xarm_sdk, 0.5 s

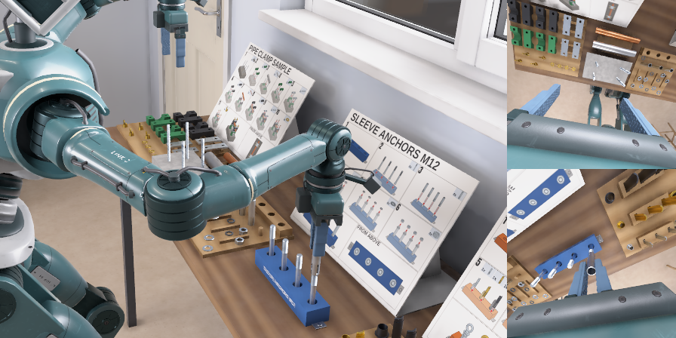R 454 -443 917, -1 0 -100, -27 -96 0, 15. L 402 253 1089, 0 0 -100, 0 -100 0, 110. Base. Camera -84 -1330 1547, 38 82 -42, 92 -40 4
right.set_servo_cartesian([454.5, -442.5, 917.4, -180.0, 0.7, -15.5])
right.set_gripper_position(112)
left.set_servo_cartesian([401.6, 252.8, 1088.6, 180.0, 0.0, 0.1])
left.set_gripper_position(850)
base.move(0.0, 0.0, 0.0)

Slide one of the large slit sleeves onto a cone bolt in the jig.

right.set_servo_cartesian([454.2, -443.0, 891.1, -180.0, 0.7, -15.5])
right.set_gripper_position(1)
left.set_servo_cartesian([401.7, 253.1, 1088.4, 180.0, 0.0, 0.1])
base.move(-0.1, -0.2, 0.0)
